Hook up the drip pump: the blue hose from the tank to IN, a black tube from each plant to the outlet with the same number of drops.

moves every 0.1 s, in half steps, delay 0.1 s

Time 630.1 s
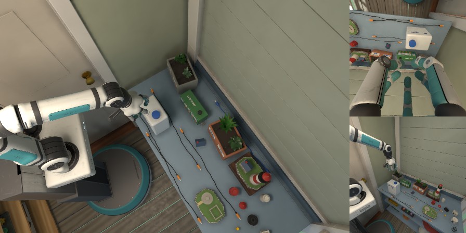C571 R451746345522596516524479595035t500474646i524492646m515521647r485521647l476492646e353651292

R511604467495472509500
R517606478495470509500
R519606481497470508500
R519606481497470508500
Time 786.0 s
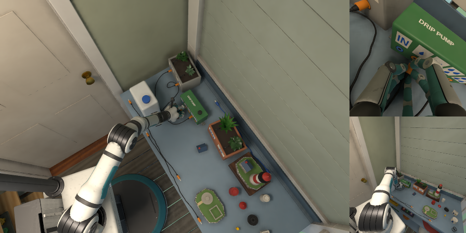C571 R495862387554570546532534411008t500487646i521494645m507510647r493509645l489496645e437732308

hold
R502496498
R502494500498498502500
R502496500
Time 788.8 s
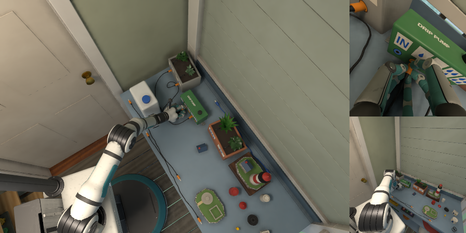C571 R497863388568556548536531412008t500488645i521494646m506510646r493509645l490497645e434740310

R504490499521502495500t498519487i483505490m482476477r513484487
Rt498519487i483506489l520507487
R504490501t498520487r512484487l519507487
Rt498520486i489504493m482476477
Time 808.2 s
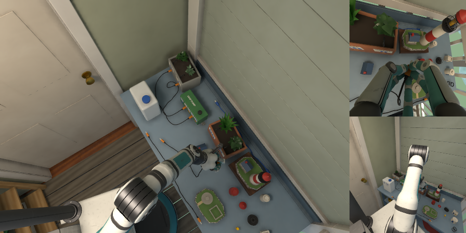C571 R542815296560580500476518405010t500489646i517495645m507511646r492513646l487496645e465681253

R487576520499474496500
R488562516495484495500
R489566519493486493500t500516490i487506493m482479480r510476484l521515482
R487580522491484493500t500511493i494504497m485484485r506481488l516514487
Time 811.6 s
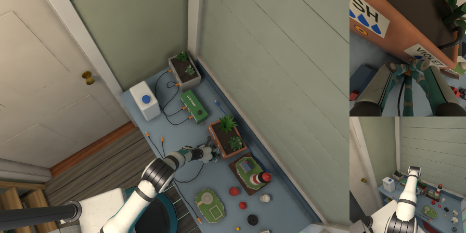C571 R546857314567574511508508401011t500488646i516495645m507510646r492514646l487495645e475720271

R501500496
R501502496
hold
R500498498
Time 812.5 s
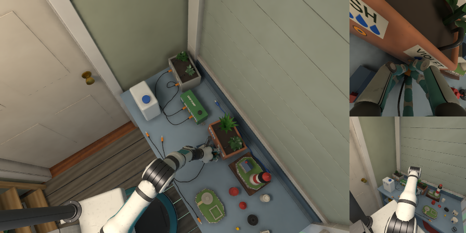C571 R546857314567574511508508401010t500488646i516495645m507510646r492513646l487495645e476720271

hold
hold
R502498502485500492500l523509483
R503500505468498481500
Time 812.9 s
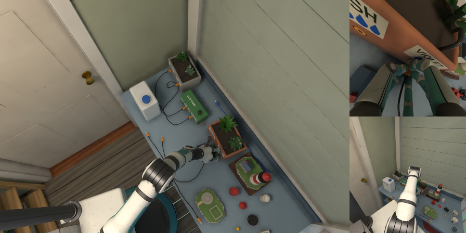C571 R546857314567573511508507401010t500488646i516495645m507510646r493514646l488495645e476720271

R501502504458496472500
R500502502460492466500
R502500498494490475500
R505496495532490490500
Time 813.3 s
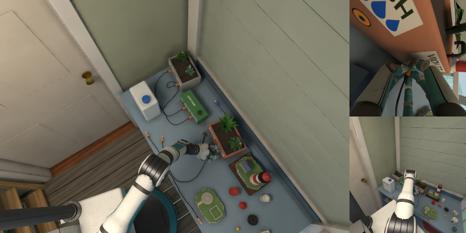C571 R547858314581558498512481403010t500489646i516496645m507510646r493513646l488495645e470730277

R505494493551490499500
R505494493555492500500
R503496496539492494500
R500498498519494483500
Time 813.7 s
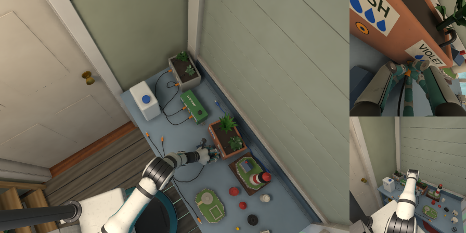C571 R547858314581555521518512402010t500489646i515495645m507510646r494513645l488495645e474728273

R500496500507496483500
R502494500501498490500
R502492500m486478482r512478483l522509484
hold
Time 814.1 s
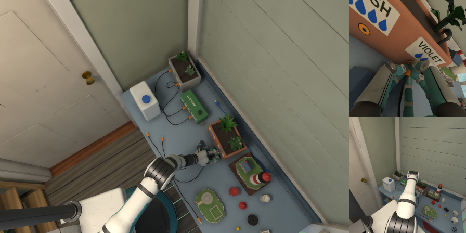C571 R547859314585547525521514403009t500489646i515496645m507510646r494513645l488495645e475732274

Rt500518488i479507484m486477481r512477482
R506490501497504506500t500519487i477507483m485476480r513476481l524510482
R510490503493508519500
R511490506493508519500
R513492506497504510500r513475481
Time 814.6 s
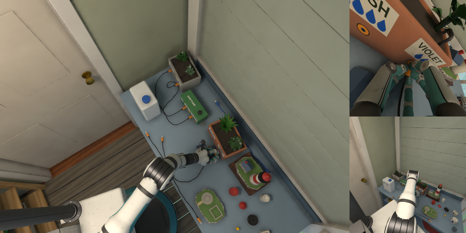C571 R547858314581555521517512402009t500489645i515495645m507510646r494513645l488495645e475728273

R510496503484502496500
R507496505464500483500
R507498507451500477500
R507498505447502476500
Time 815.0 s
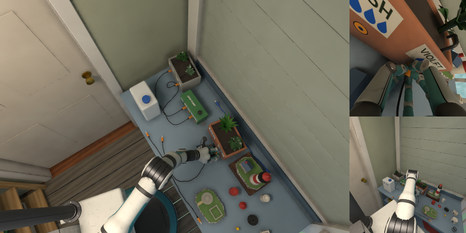C571 R548858315583555512516498401009t500489645i515496645m506510646r493513645l488495645e473730275

R508498503468502485500
R508498501494500497500i478507483m487475480l524512482
R510496499521500507500
R512496498542500516500
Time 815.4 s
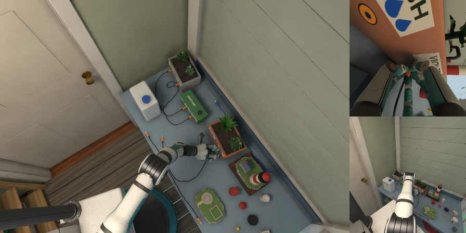C571 R548858315587549501515476404009t500489645i515496645m506511646r493513645l488494645e470735277

R512498498551500522500
R513500496553500524500
R512500498529500512500
R512502502492500497500
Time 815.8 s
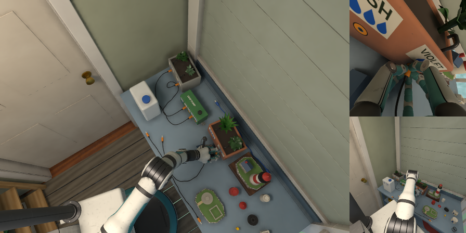C571 R548858315580557520516512402009t500489645i515496645m506510645r493513645l488495645e475728273

R511504506466502485500
R511504506453502479500
R514504504451500479500m485476480r515477481l525510481
R514504504453500479500
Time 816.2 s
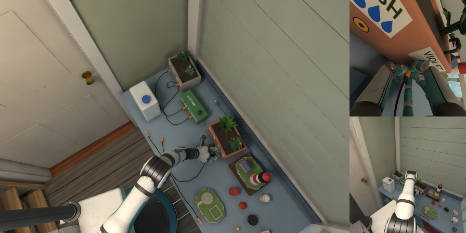C571 R548858315586551505515484402009t500489645i514497644m506511645r492513646l488494645e470735277

R514504502481500491500
R514502498521500509500
R517500496545500521500
R517500496553502524500
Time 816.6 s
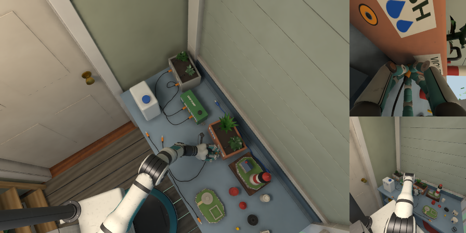C571 R548858315587550504515481403009t500490645i514498644m505512645r492513646l489494644e471733276

R517502496547502521500
R516504498536500515500
R516504502506500503500
R516504504473502488500
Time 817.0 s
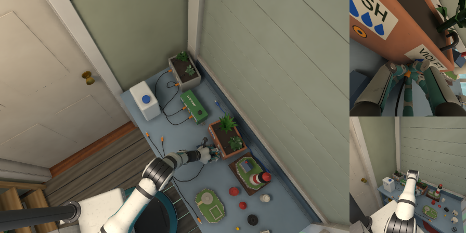C571 R549858315580557520516512402009t500489645i514497644m505511645r492513646l489494645e475729273

R516506504469502487500
hold
R514502500496500499500
R512500500500500498500
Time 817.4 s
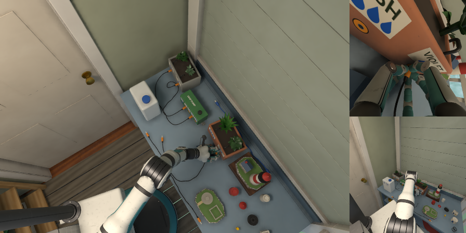C571 R549858315583554511516495401009t500490645i514498644m505512645r492512646l489494644e473731275

hold
R512500500
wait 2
R506498499t500512493i485503490m490483488r511484488l516507489
R501498496502498500500t500503499i496501498m497496498r503496498l504502498
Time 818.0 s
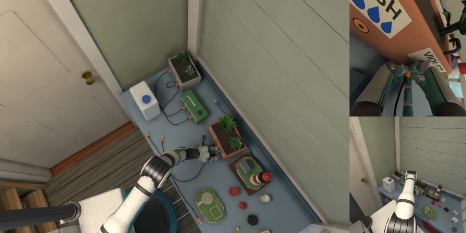C571 R548858315584554511516495401009t500489645i515498644m505512645r492513646l489494645e473731275

R493496491506492499500t500499500i501500500m500501500r500501500l500501500
R488494484510486499500l500500499
R490496486508488499500t500500499m500500499r500500499l500500499
R493498491504496501500t500500499i501500500m500500499r499500499l500500499
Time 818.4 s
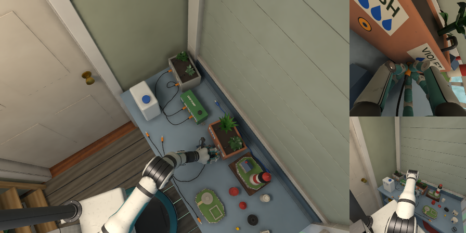C571 R547858314583553519523500403014t500487646i516498644m506514646r491515646l487493645e474729274

R495498495t500497499i504499500m502502499r498502499l497500499
Rt500492500i507497501m506506500r496504500l493499500
Rt500490501i507496502m507506501l493500502
Rt500493501i505496502m506504501r497503501l494500502
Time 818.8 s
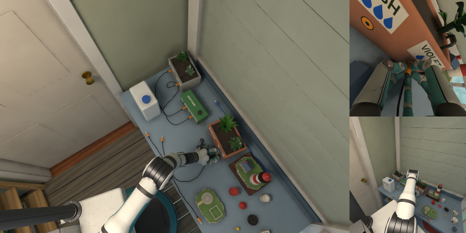C571 R547858314583553520523501403025t500480645i521495645m510517646r488517646l482493645e474729274

Rt500503501i498499502m500496501r501498501l501502502
Rt500504501m498496501l503502501
R498498498i495501500m498496500r502496500l504502500
Rt500505500i494501500m497495500r503496500l506502500
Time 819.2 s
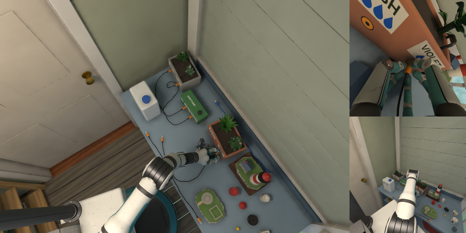C571 R547858314583553520523501403022t500481647i520494647m511515647r489516647l482494647e474729274

Rt500505500i494501500m496495500r503496500l506502500
Rt500505500i495502500r503496500
Rt500505500i494502500m496495500r503496500l506502500
Rt500505500i499500499m499499499r501499500l501500499
